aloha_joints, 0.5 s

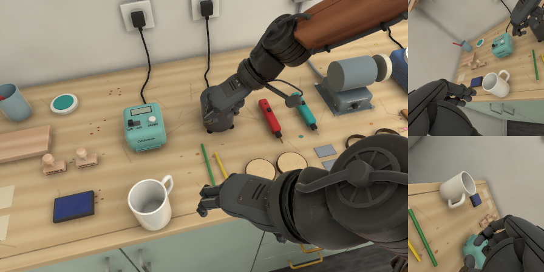R joints -10 52 -20 82 -119 -28 65, 633 -119 149, 22 -8 -97, 56 83 6, 8, tips 15 25 90, 15 55 91, 6 36 63, -8 34 55. L joints -25 17 -9 122 -72 24 73, 470 102 271, 0 0 -100, -100 0 0, 81, tips 13 10 103, 18 -89 104, 3 -89 105, -11 -90 102. Torso joints 194. Camera 422 254 647, 35 -50 -79, -85 -53 -4
[-0.430, 0.290, -0.161, 2.134, -1.255, 0.426, 1.274, 1.00, 0.013, 0.010, 0.103, 0.018, -0.089, 0.104, 0.003, -0.089, 0.105, -0.011, -0.090, 0.102, -0.174, 0.905, -0.357, 1.437, -2.073, -0.486, 1.131, 0.10, 0.015, 0.025, 0.090, 0.015, 0.055, 0.091, 0.006, 0.036, 0.063, -0.008, 0.034, 0.055, 0.194]

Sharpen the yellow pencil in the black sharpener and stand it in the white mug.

[-0.430, 0.290, -0.160, 2.135, -1.255, 0.426, 1.275, 1.00, 0.013, 0.010, 0.103, 0.018, -0.089, 0.104, 0.003, -0.089, 0.105, -0.011, -0.090, 0.102, -0.214, 1.047, -0.461, 1.323, -2.117, -0.640, 1.427, 0.11, 0.015, 0.024, 0.091, 0.015, 0.055, 0.091, 0.006, 0.036, 0.063, -0.008, 0.033, 0.055, 0.194]
